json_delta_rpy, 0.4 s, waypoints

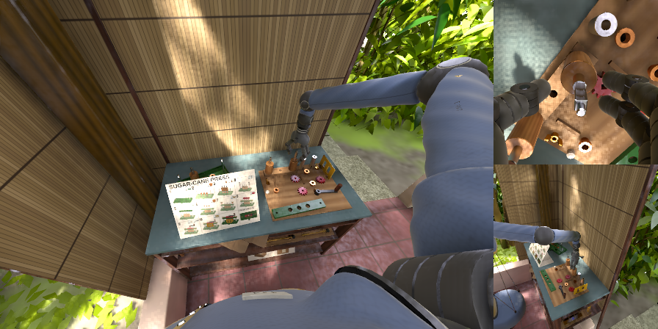R 816 -490 159, 0 0 -100, -85 -53 0, 56, tips 0 -40 177, 15 39 178, -15 38 178. Base. Head -13 46. Camera 137 -26 867, 68 -15 -72, -22 -98 0

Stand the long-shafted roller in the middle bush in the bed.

{"arm": {"position": {"x": -2.7, "y": -2.1, "z": -49.1}, "thumb": {"thumb_x": 0.0, "thumb_y": -0.2, "thumb_z": 0.0}, "index": {"index_x": 0.0, "index_y": -0.1, "index_z": 0.0}, "middle": {"middle_x": 0.0, "middle_y": 0.5, "middle_z": 0.0}}, "base": {"forward": 0.1, "left": 0.1, "turn_left": 0.0}, "head": {"pan": 0.1, "tilt": 0.0}}
